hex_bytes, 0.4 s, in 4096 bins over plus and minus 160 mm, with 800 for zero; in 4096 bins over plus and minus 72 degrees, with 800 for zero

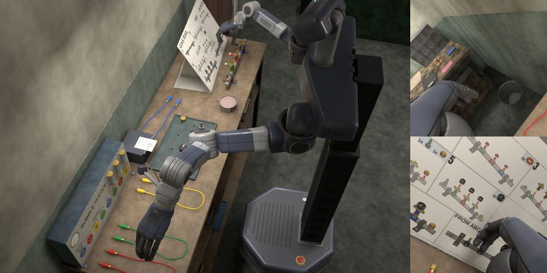R 69 1327 1694, 0 100 0, -95 0 31, 41, tips 9 22 124, 24 78 125, 6 78 125, -10 40 66, -21 39 60. L -184 1087 513, 0 100 0, 59 0 81, 96, tips 15 12 123, 21 -106 124, 4 -106 125, -13 -107 122, -28 -104 102. Base. Camera 1428, -3 78 63, 100 3 0

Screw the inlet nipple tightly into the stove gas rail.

CF87B975B7FD7FC82FA4581782A7F88007D78008007D68008008008008008008007FA7FA803800800800000800800800800800800800800800800800800800800800800800800
